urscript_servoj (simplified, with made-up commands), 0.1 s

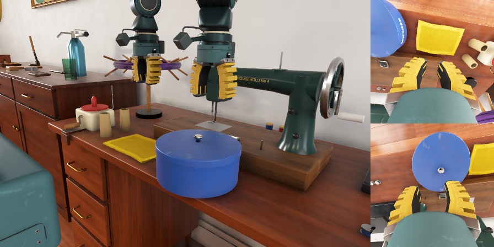R joints -14 34 -9 107 -22 44 24, 529 -140 208, 0 -1 -100, 0 100 -1, 47. L joints -16 38 -6 101 -22 48 25, 553 104 212, 0 0 -100, 1 100 0, 24. Torso joints 102. Camera 90 -449 299, 72 63 -29, 66 -75 2
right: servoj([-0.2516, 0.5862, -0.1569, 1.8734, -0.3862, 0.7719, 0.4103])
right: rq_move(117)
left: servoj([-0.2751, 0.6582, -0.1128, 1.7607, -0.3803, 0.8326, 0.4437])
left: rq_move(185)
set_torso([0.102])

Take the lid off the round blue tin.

right: servoj([-0.2819, 0.6653, -0.1669, 1.9009, -0.3996, 0.6772, 0.4741])
right: rq_move(122)
left: servoj([-0.2888, 0.7251, -0.1272, 1.8049, -0.4003, 0.7287, 0.4847])
left: rq_move(203)
